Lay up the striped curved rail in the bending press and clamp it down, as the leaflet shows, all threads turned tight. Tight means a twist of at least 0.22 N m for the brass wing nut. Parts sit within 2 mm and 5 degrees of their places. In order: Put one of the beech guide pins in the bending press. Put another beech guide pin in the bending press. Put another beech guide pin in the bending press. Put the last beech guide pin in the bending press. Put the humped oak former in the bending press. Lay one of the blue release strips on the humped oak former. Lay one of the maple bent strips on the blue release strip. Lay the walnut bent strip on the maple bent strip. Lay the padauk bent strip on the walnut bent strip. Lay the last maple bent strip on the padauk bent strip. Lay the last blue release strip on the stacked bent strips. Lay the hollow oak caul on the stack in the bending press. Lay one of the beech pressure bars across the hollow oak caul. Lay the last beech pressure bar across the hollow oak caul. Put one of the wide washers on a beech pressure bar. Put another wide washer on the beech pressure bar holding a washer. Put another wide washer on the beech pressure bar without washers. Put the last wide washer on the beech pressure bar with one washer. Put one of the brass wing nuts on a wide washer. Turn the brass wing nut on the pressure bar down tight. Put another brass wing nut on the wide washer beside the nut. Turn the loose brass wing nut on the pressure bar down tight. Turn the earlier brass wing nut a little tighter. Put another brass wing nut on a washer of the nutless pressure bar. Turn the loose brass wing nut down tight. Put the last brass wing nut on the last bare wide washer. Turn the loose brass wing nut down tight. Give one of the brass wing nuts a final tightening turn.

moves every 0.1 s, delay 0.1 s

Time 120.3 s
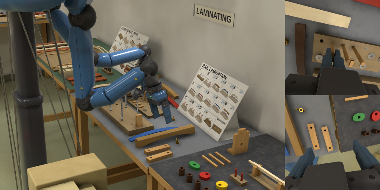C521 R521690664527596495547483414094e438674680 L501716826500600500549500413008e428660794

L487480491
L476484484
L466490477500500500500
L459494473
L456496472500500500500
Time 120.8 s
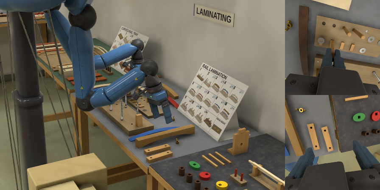C521 R521690664526596495547483414094e438674680 L489707818501600500549500413008e419666789

L461498474501500497500
L467499478502500495500
L470500480501500497500
L472502481500500499500
L478504485499500501500
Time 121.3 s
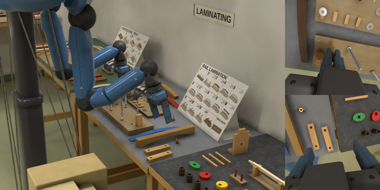C521 R521690664527596495547483414094e438674680 L467706804507600502549499413008e392674777

L485506490499500503500
L491507494498500505500
L494507497498500505500
L497504499
hold
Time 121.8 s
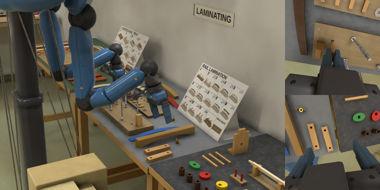C521 R521690664527596495547483414094e438674680 L462709801500600500550500413008e390674776

hold
hold
L500504499
L500508499
L500510500
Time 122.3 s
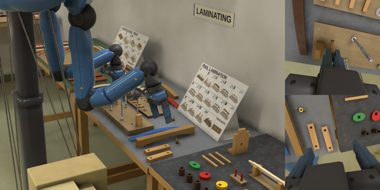C521 R521690664527596495547483414094e438674680 L462711801500600500550500413008e389674776

L500512500
L500513500
L500511500
L500507500
hold
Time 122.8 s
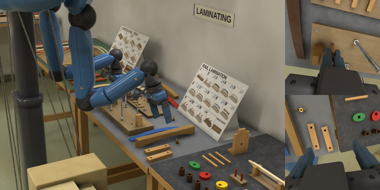C521 R521690664527596495547483414094e438674680 L462717801500600500549500413008e388674775

hold
L499500500500500500514
hold
hold
L500500500
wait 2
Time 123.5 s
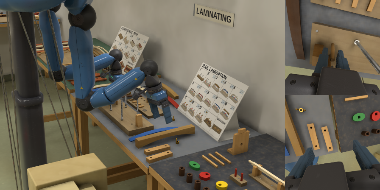C521 R521690664527596495547483414094e438674680 L462717801500600500550500413022e388674775

L500492500
L500484500
L501480500501500498500
L503479501502500496500
L504483502501500496500
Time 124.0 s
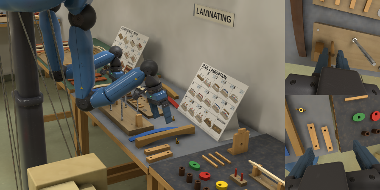C521 R521690664527596495547483414094e438674680 L462711801502600501550500413022e388674775

L507489503501500497500
L512493505501500498500
L518495507
L526498511
L532500513499500502500
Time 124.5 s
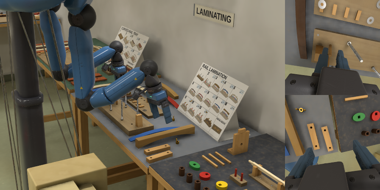C521 R521690664527596495547483414094e438674680 L468705803507600503549499413022e393674777

L532501514498500504500
L532501514498500505500
L538501516
L543501518500500501500
L542501518
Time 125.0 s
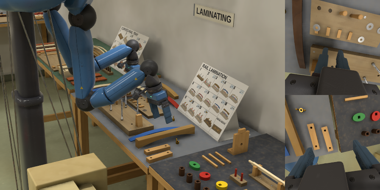C521 R521690664527596495547483414094e438674680 L487706811501600500550500413022e414668785

L537502516
L527503511
L517504507
L507503503
hold
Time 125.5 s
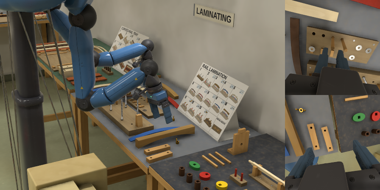C521 R521690664527596495547483414094e438674680 L505708818500600500550500413022e430659791

hold
L500499500500500500500
hold
L500501500
L500506500
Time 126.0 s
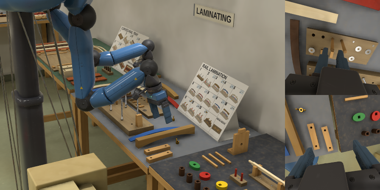C521 R521690664527596495547483414094e438674680 L505708819500600500550500413022e431659791

L500511500
L500516500
L499520500
L500517500
L500511500
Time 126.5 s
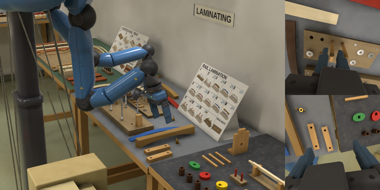C521 R521690664527596495547483414094e438674680 L505715819500600500550500413022e430659791

L500505500
hold
hold
L500500500500500500478
hold
hold
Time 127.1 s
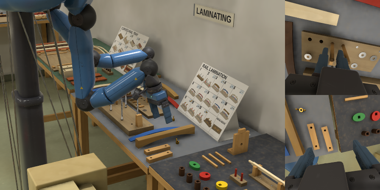C521 R521690664527596495547483414094e438674680 L505718819500600500550500413022e430659791

hold
hold
hold
L499499500
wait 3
L500492499
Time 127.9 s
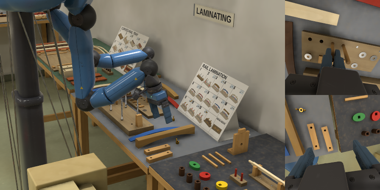C521 R521690664527596495547483414094e438674680 L505718819500600500550500413008e430660791

L500483498
L499476495
L497472488
L494472476
L492474464500500499500
